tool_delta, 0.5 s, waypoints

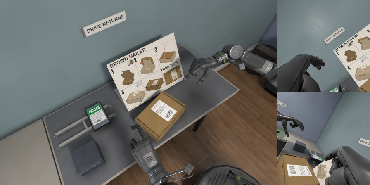R 213 632 490, -54 77 -32, -78 -61 -15, 61, tips 15 -5 124, 15 99 126, 6 43 74, -10 40 66, -22 39 60. L -48 625 209, -36 64 68, 31 77 -56, 88, tips 15 4 124, 24 -99 126, 7 -98 126, -10 -40 66, -21 -39 59. Base. Camera 1644, -7 82 56, 100 8 0

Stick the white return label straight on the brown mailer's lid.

R500500500500500500499t500500500i500499500m500500500r499500500l500500501 L501500501500500500501t500500500i500500500m500500500r500500499l500500500 B500500500
